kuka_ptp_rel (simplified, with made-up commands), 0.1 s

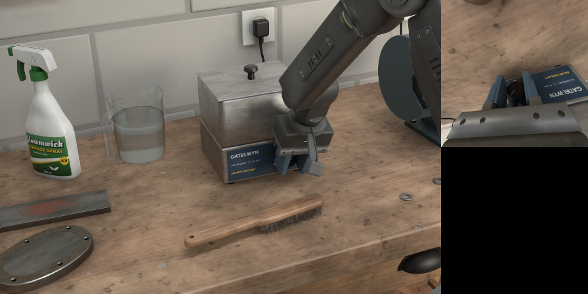R joints 6 29 109 4 21 13, 472 -95 44, 36 -2 -93, 36 92 12, 31. Camera -257 616 598, 71 -53 -45, -62 -78 -5

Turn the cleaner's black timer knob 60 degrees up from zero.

PTP_REL {A1 1.53, A2 0.19, A3 -0.92, A4 8.24, A5 1.03, A6 -7.85}
GRIP(25.8)
